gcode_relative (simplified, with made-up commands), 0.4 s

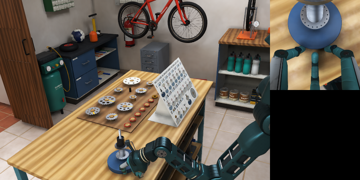R 485 311 13, 43 -4 -90, -53 -82 -21, 42, tips 0 -40 152, 34 20 152, 7 -4 137. Base. Camera -206 807 849, 71 -55 -45, -64 -77 -7

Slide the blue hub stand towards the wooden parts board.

G91 G1 X31.9 Y-2.6 Z-0.4 A0.0 B0.0 C0.0 S42.5
